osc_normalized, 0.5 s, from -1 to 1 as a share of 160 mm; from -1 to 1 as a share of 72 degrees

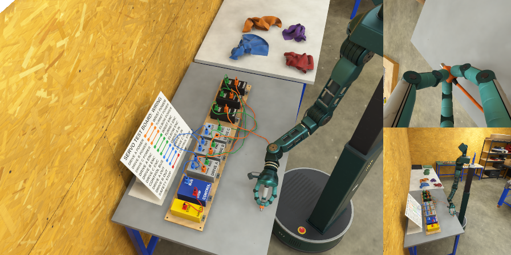R 34 520 70, -35 61 -72, 37 -62 -70, 8, tips 0 -5 148, 14 8 151, -14 8 151. Base. Camera -354 1190 1556, 49 -38 -78, -66 -75 -5

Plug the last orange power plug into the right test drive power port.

[0.107, -0.077, 0.502, 0.157, -0.096, 0.199, 0.67, 0.000, -0.006, 0.006, -0.006, 0.000, -0.006, 0.006, 0.000, -0.013, 0.000, 0.000, 0.000]
